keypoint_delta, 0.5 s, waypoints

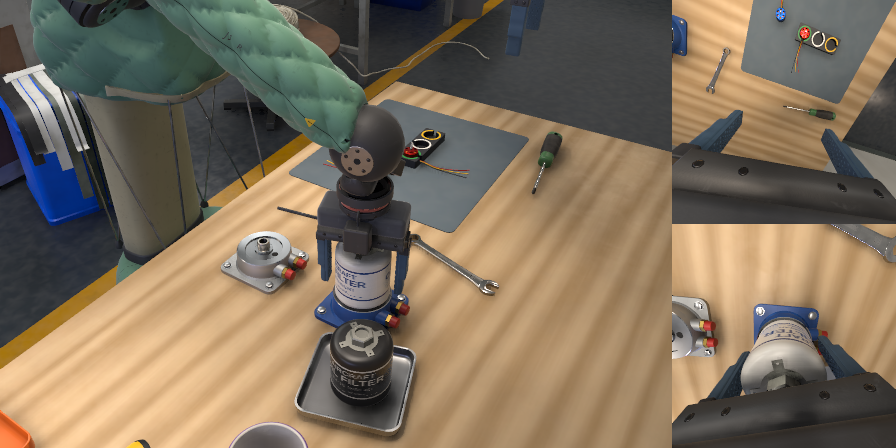R 32 562 620, 0 100 1, 96 0 -26, 91. L 284 335 917, 0 100 0, 46 0 89, 110. Camera 624, 0 61 80, 100 1 0

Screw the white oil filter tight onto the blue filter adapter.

R501500502538501381459500615 L500500500
